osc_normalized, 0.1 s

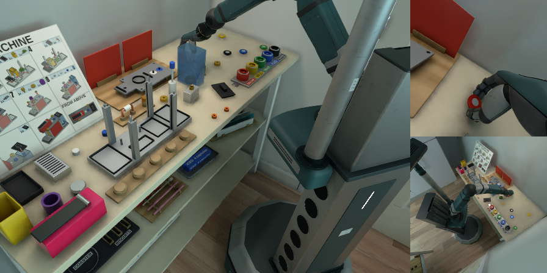R 642 314 855, 0 9 -100, 94 35 4, 32, tips 15 23 124, 24 70 125, 7 70 125. Base. Camera -496 670 1471, 69 -29 -66, -33 -94 7

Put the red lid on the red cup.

[0.000, 0.000, 0.000, 0.000, 0.000, 0.000, 0.67, 0.000, 0.000, 0.000, 0.000, -0.007, 0.000, 0.000, 0.000, 0.000, 0.000, 0.000, 0.000]
